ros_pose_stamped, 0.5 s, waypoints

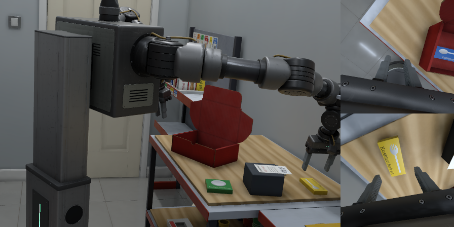R 627 -485 94, 16 25 -96, -82 58 1, 74. L 480 181 147, 26 1 -97, 2 -100 0, 30. Base. Camera -795 -1184 599, 68 70 -23, 73 -68 8
right_pose: {position: {x: 0.6267, y: -0.4853, z: 0.0943}, orientation: {x: -0.454, y: 0.878, z: 0.074, w: 0.129}}
right_gripper: {position: 0.0741}
left_pose: {position: {x: 0.4797, y: 0.1811, z: 0.1473}, orientation: {x: -0.991, y: -0.010, z: -0.132, w: 0.003}}
left_gripper: {position: 0.0301}
base: {forward: 0.0000, left: 0.0000, turn_left: 0.000}

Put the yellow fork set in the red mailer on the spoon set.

right_pose: {position: {x: 0.6302, y: -0.4872, z: 0.0893}, orientation: {x: -0.457, y: 0.877, z: 0.069, w: 0.133}}
right_gripper: {position: 0.0785}
left_pose: {position: {x: 0.4789, y: 0.1811, z: 0.1480}, orientation: {x: -0.991, y: -0.010, z: -0.132, w: 0.003}}
